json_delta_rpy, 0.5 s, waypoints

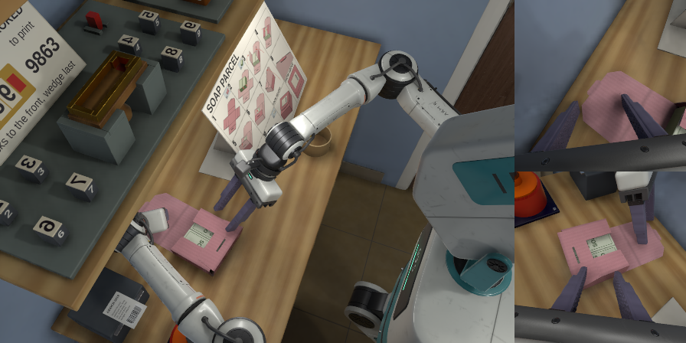R 550 6 61, 34 44 -83, 84 -54 6, 50. L 734 82 19, 33 -44 -84, -75 -65 4, 79. Base. Camera 262 387 980, 26 -48 -84, -89 -46 -1

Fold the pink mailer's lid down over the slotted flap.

{"right": {"position": {"x": 0.0, "y": -2.0, "z": -9.8}, "rotation": {"roll": -1.2, "pitch": 0.1, "yaw": 0.0}}, "left": {"position": {"x": -5.9, "y": -1.4, "z": 0.9}, "rotation": {"roll": 0.0, "pitch": 0.5, "yaw": -0.1}}}
